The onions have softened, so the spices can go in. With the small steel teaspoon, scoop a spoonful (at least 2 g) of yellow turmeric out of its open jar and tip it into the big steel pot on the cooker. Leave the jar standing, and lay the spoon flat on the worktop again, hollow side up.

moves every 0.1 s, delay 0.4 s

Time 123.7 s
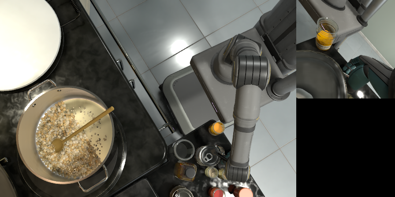C579 R571798249470594484578534552034t512517604i518564605m504563605e565699303

R505500503501490501500t500511500i500490500m500489500
R507500503501485501500t500511500i500489500m500489500
R506500502501484501500t501503500i500498500m500499500
R504501501500484501500t500499500i500499500m500499500
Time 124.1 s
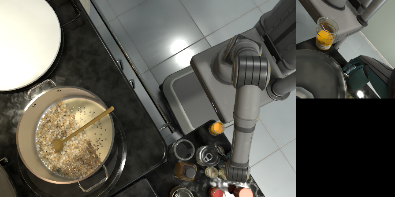C579 R571798249470594484578534553033t512517604i518562605m504562605e565699303

R502501501500485501500t500499500
R501501501500487501500t500504499i500496499m500497499
R500501501500491501500t500501500i500498500m500498500
R500502500t500501500i500499500m500499500
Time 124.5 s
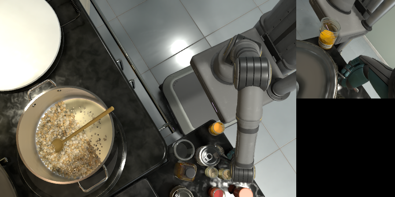C579 R573798249472594480568535565015t513526604i518554605m504554605e566699303

R499502500500498500500t500504499i500498500m500499500
Rt500499500i500501500m499500500
Rt500503499i500498499m500499499
Rt500499501i500499501m500499501
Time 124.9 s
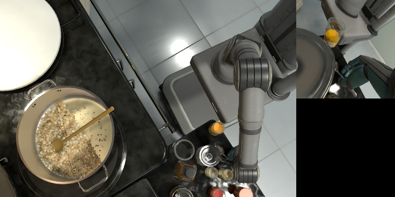C579 R574798249473593476558535574013t513527604i518552605m504552605e566699302

Rt500501500i500499500m501500500
Rt500505499i500497499m500498500
Rt500500501i500501500m500499500
Rt500503501i500497501m500496501
Rt500502501i500498501m500496500
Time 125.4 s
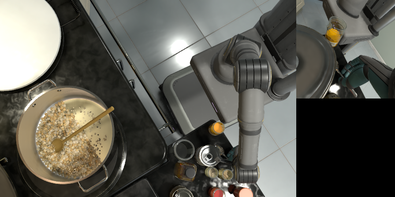C579 R574799249474593476557535574010t513528604i518551605m504551605e566700301

Rt500505500i500495500m500495500
Rt500506500i500494500m500494500
Rt500502499i500497499m500499499
Rt501506497i500497498m500499498
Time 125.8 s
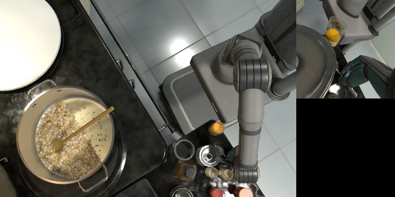C579 R574799249474593476557535574006t513530605i518549606m504549606e566700301

Rt501511496i499495497m500498498
Rt501512496i499495497
Rm500497499
Rt501509497i500494497m500496498
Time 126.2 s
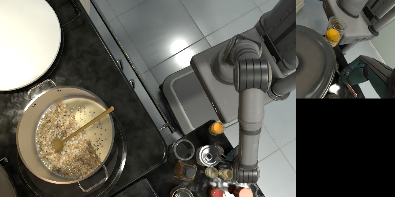C579 R574799249474593476557535574002t513531605i518545606m504546606e566699301

hold
hold
R499498501
R499496501
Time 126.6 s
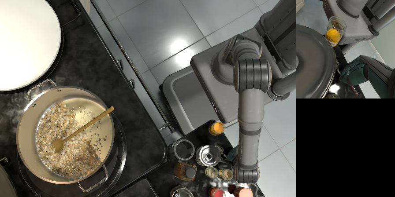C579 R574799249474593476557535574000t513534604i517545605m503546605e566700301

R501494502497504502500
R503493502494508505500
R505493504491512508500
R506492504491513509500
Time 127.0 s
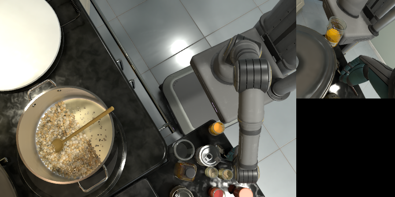C579 R574799249474593476557535574000t513534604i518545605m503545605e566699301

R504494504493510506500
R502496502496506503500
hold
hold
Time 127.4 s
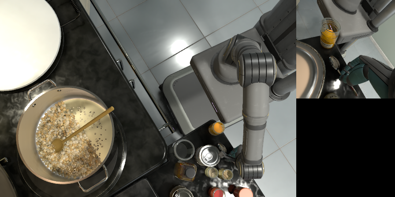C579 R575797250466590472561544566000t513534604i518545605m503545605e569697305

hold
R500496500500502502500
R500492498499506505500
R501485496497510508500
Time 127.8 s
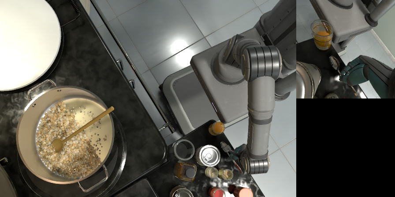C579 R576795250460587471564549559000t513534604i518545605m503545605e571695308

R501481495495514511500
R502477495494516512500
R502475495494517513500
R501474494494518514500
R500476495494518514500
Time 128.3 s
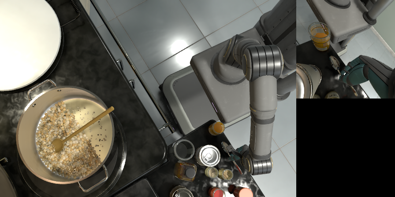C579 R576793249454585472564553555000t513534604i518545605m503545605e572695309

R498478497493519514500
R496480499493519513500
R494483501492519513500
R493485503492519512500
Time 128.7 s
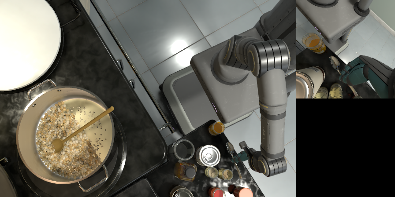C579 R576786248440576476565564541000t513534604i518545605m503545605e576693311

R492487505492519512500
R491487505492519512500
R490488506492519512500
R489489507492519511500
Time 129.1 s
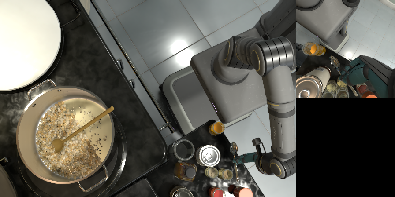C579 R575778247422562488559578519000t513534604i518545605m503545605e578693312

R489490509492519511500
R489490510492519511500
R489490510492519511500
R488490510492519511500
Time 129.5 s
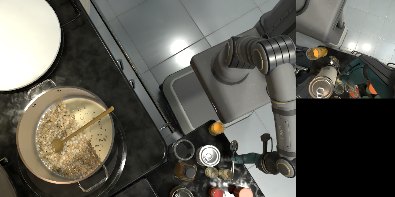C579 R572773249413549501549587499000t513534604i518545605m503545605e579693313

R488491510492519511500t500509497i499494498
R489491511491519512500
R489491511491519512500
R490491512491518512500
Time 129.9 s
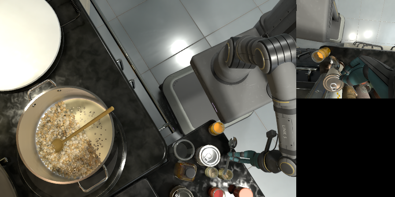C579 R568769252409539517535592480000t513534604i518545605m503545605e580692314

R491491512490518512500
R491492512490517512500
R492493512489517512500
R492493512489516513500
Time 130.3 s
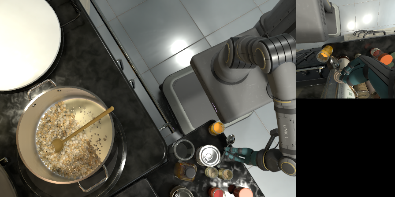C579 R565766256410529534516592465000t513534604i517545605m503545605e581692314

R493494513488515513500
R494494513487514514500
R495495513487514514500
R496496513487513514500
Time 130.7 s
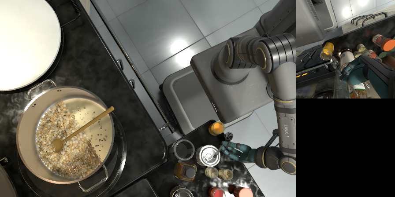C579 R562763261416521549495588453000t513534604i517545605m503545605e581692314

R496497513486513515500
R497499513486512515500
R498500513486511516500
R499501513486510516500
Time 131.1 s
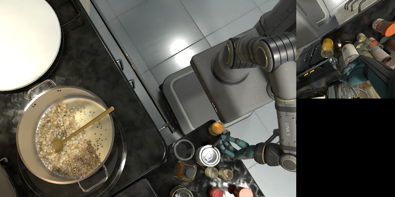C579 R561761265422516561472578444000t513534604i517545605m503545605e581692315

R499501512486509516500
R499502512485508516500
R500503511486507516500
R501504511487507515500
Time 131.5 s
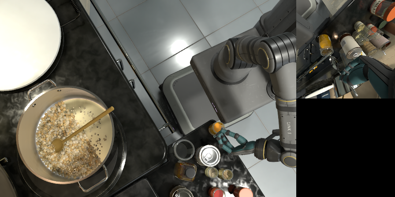C579 R560760270429514569451561438000t513534604i517545605m503545605e582692314

R501504509489506512500
R500503507492504509500
R499502504495502505500
hold
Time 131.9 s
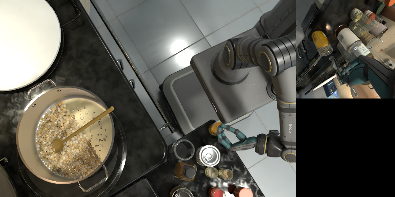C579 R561761274434513574435539435000t513534604i517545605m503545605e584693313

hold
R499499501
Rt499509497
hold
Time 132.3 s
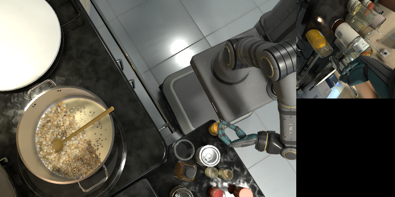C579 R561762276436513576427524435000t513534604i517545605m503545605e585694310

hold
R499504500500501500500e504502497
R498510500500502500500
R498517500500503499500
R498522500499503498500
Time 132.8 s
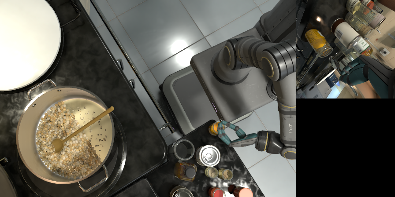C579 R561762277436513576427523435000t512534604i517545605m503545605e585694310

R498525500
R498525501499501498500
R498521501499501498500
R498517501499501498500
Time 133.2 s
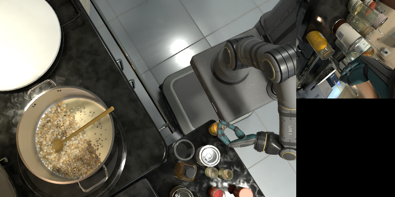C579 R561765276438513577426523437000t512534604i517545605m503545605e586695308

R498511501499501498500
R498508501499501498500
hold
hold
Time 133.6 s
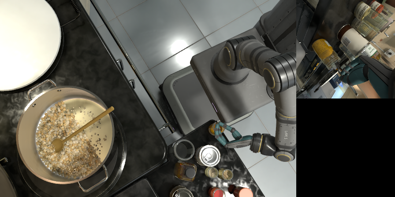C579 R561772276439514578425524438000t512534604i517545605m503545605e587698303

hold
hold
hold
hold
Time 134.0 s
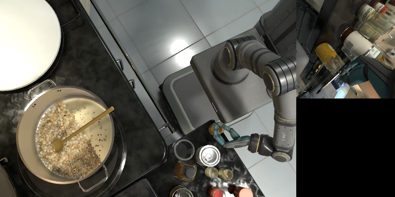C579 R561777277441517579425525439000t512534604i517545605m503545605e587699301

hold
hold
hold
hold
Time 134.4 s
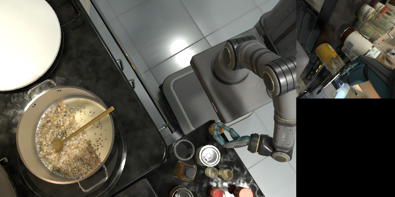C579 R561777277441517579425525439000t512534604i517545605m503545605e587699301

hold
hold
hold
hold
